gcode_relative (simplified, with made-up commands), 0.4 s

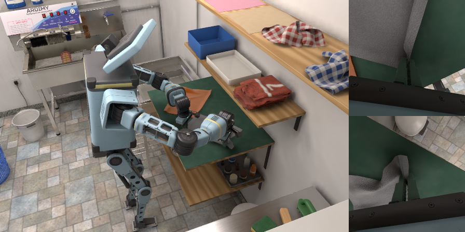R 534 -322 917, 7 5 -100, -75 -66 -8, 6. L 364 -123 919, 7 5 -100, -76 -64 -9, 5. Base. Camera -31 -1358 2092, 20 75 -64, 95 -30 -5

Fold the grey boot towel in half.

T1 G91 G1 X-16.2 Y-11.9 Z-0.6 A0.2 B-2.0 C-2.7 S6.9
T2 G91 G1 X-4.3 Y-4.0 Z-0.1 A0.1 B-1.1 C-2.0 S0.0
